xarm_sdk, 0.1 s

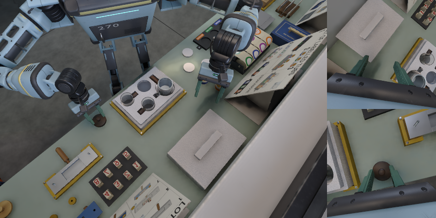R 480 -192 42, 32 16 -93, 45 -90 0, 43. L 570 249 169, 34 -25 -91, -57 -82 1, 70. Base. Camera 878 -17 818, -42 13 -90, 27 96 1
right.set_servo_cartesian([480.4, -191.6, 42.0, -179.9, -21.2, 26.4])
right.set_gripper_position(328)
left.set_servo_cartesian([570.4, 249.4, 169.3, 179.4, -25.2, -34.7])
left.set_gripper_position(540)
base.move(0.0, 0.0, 0.0)

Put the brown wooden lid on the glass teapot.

right.set_servo_cartesian([480.9, -190.2, 33.0, -180.0, -21.2, 26.4])
left.set_servo_cartesian([570.6, 249.7, 169.1, 179.4, -25.2, -34.7])
base.move(0.1, 0.0, 0.0)
